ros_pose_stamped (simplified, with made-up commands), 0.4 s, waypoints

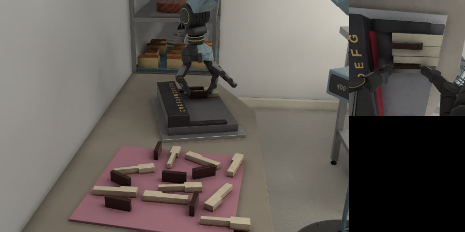R 439 -485 80, -7 1 -100, -96 26 7, 60, tips 0 -42 176, 30 126 155, 0 41 179, -30 126 155. Base. Camera 1117 880 610, -36 -85 -39, -92 39 0
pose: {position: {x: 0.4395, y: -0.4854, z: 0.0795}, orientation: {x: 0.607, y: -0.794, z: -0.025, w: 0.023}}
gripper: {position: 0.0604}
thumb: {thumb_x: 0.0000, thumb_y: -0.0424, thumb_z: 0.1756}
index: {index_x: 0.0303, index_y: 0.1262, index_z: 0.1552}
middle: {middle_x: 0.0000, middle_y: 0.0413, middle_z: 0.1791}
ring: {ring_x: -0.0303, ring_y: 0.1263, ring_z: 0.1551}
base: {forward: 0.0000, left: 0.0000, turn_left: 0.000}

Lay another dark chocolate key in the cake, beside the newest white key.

pose: {position: {x: 0.4392, y: -0.4854, z: 0.0789}, orientation: {x: 0.607, y: -0.794, z: -0.024, w: 0.022}}
gripper: {position: 0.0767}
thumb: {thumb_x: 0.0000, thumb_y: -0.0540, thumb_z: 0.1759}
index: {index_x: 0.0303, index_y: 0.1260, index_z: 0.1554}
middle: {middle_x: 0.0000, middle_y: 0.0478, middle_z: 0.1800}
ring: {ring_x: -0.0303, ring_y: 0.1260, ring_z: 0.1554}
base: {forward: 0.0000, left: 0.0000, turn_left: -0.001}
